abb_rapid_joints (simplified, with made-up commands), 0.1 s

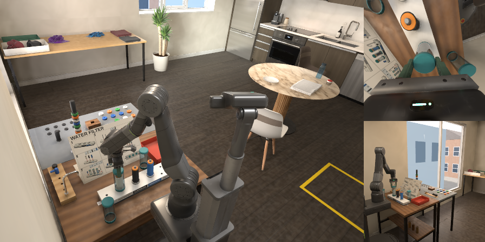R joints -43 28 107 0 45 147, 382 207 188, 0 0 -100, -97 24 0, 57. Torso joints 479. Base. Camera -510 481 1141, 66 -50 -56, -55 -83 8
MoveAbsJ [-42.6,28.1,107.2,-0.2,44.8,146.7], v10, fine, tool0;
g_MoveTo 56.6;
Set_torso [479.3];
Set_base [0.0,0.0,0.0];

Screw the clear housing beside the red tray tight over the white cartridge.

MoveAbsJ [-42.8,28.0,107.4,-0.4,44.2,162.9], v10, fine, tool0;
g_MoveTo 68.6;
Set_base [0.0,0.1,0.0];
